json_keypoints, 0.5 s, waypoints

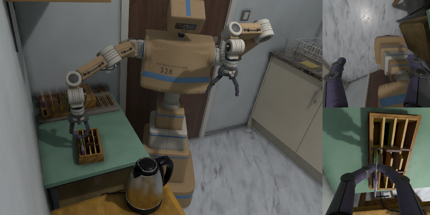R 478 -468 89, -1 3 -100, -33 95 3, 0, tips 0 -8 146, 0 8 147. L 352 209 339, 0 0 -100, 0 -100 0, 126, tips 0 75 146, 0 -74 147. Base. Camera 1469 -153 937, -84 5 -54, 0 99 10
{"right": {"points": [479.3, -471.3, 209.1, 480.9, -477.6, 88.8, 474.4, -458.7, 89.4], "thumb": [0.0, -8.2, 146.1], "index": [0.0, 8.4, 147.1]}, "left": {"points": [352.2, 209.2, 458.5, 352.0, 136.2, 338.5, 352.0, 282.3, 338.6], "thumb": [0.0, 74.6, 146.0], "index": [0.0, -74.0, 146.6]}, "base": [0.0, 0.0, 0.000]}

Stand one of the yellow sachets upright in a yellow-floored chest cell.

{"right": {"points": [473.6, -478.9, 238.7, 477.0, -490.3, 118.3, 466.9, -461.1, 119.2], "thumb": [0.0, -13.7, 145.5], "index": [0.0, 13.3, 146.5]}, "left": {"points": [352.6, 209.1, 458.5, 352.2, 136.0, 338.5, 352.2, 282.1, 338.6]}, "base": [-0.1, -0.1, 0.000]}
